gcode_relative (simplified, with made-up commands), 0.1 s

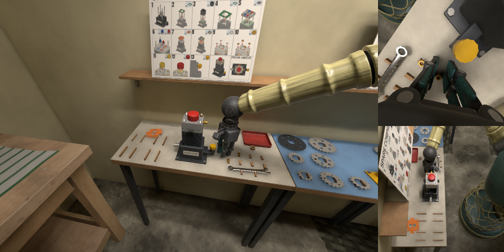R 627 -154 26, 1 1 -100, 94 34 1, 21. Camera 138 1 509, 82 2 -57, 2 -100 0

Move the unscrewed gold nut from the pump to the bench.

G91 G1 X4.2 Y-3.3 Z12.7 A-0.1 B0.0 C0.2 S24.9
